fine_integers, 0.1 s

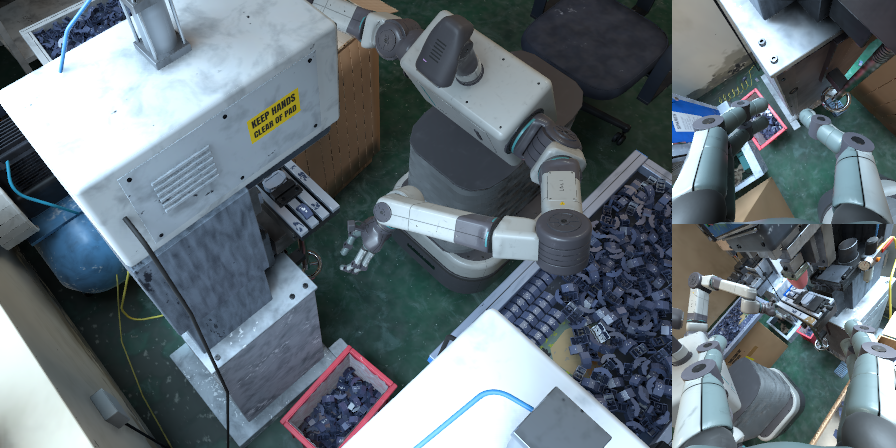R 505 -391 1103, 37 80 -47, 69 -58 -44, 126, tips 0 -75 146, 12 74 147, -12 74 147. L 652 56 719, 58 -23 -78, -55 -81 -17, 34, tips 0 26 146, 12 -25 147, -12 -25 147. Camera 1105 578 2100, -31 -39 -87, -75 67 -3
50476,-39090,110297,-20867,-6669,-8879,12610,0,-7490,14558,1151,7366,14673,-1152,7366,14673,65236,5646,71893,27784,-9439,10214,3415,0,2620,14563,1151,-2524,14660,-1151,-2487,14695

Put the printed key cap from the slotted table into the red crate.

50512,-39085,110313,-20870,-6668,-8862,12610,0,-7487,14560,1151,7360,14675,-1152,7360,14675,66183,5793,76529,26357,-11318,10049,3388,0,2582,14556,1152,-2551,14654,-1152,-2496,14690
